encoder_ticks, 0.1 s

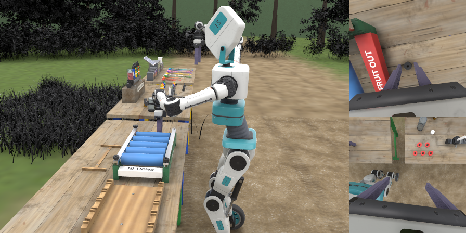R joints 9 130 19 96 -45 108 -162, 309 -403 427, 0 0 -100, 0 -100 0, 128. L joints 72 33 -81 99 75 -91 70, 453 132 32, 0 0 -100, 10 -99 0, 44. Torso joints 368. Base. Camera -45 1922 721, 21 -93 -29, -97 -22 1
2147,3528,2261,3141,1539,3282,199,128,2862,2426,1127,3177,2898,1009,2850,44,368,0,0,2048

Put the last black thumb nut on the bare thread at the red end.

2147,3528,2261,3141,1539,3282,200,128,2848,2422,1120,3169,2883,1024,2847,44,368,0,0,2048
